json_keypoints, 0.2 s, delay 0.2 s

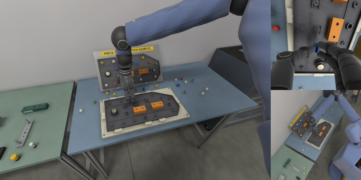R 622 27 70, -10 -3 -99, -95 -29 11, 7, tips 0 -16 175, 15 14 177, -15 14 178. Head -2 43. Camera 140 -5 595, 73 -2 -68, -3 -100 0
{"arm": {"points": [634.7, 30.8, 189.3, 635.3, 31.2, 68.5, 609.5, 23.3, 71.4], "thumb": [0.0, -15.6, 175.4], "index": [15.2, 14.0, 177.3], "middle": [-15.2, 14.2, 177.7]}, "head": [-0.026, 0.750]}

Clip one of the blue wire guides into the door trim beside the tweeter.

{"arm": {"points": [626.6, 52.5, 174.8, 623.1, 52.6, 54.4, 603.9, 47.4, 56.6], "thumb": [0.0, 1.3, 167.8], "index": [15.2, 1.4, 172.0], "middle": [-15.2, 0.3, 172.0]}}
